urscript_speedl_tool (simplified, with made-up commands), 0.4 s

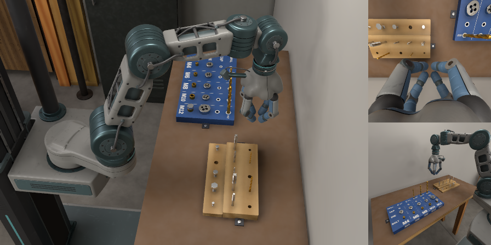R 189 825 846, 0 100 1, 78 0 63, 16, tips 0 -17 157, 18 0 157, 0 17 158, -17 0 157. Base. Camera 980, -1 71 70, 100 2 0

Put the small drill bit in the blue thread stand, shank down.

speedl(in_tool([-0.162, -0.157, 0.023, 0.00, 0.00, 0.00]), a=5)
rq_move(230)
set_thumb([0.000, 0.000, 0.000])
set_index([0.000, 0.000, 0.000])
set_middle([0.000, 0.000, 0.000])
set_ring([0.000, 0.000, 0.000])
set_base([0.000, 0.000, 0.000])
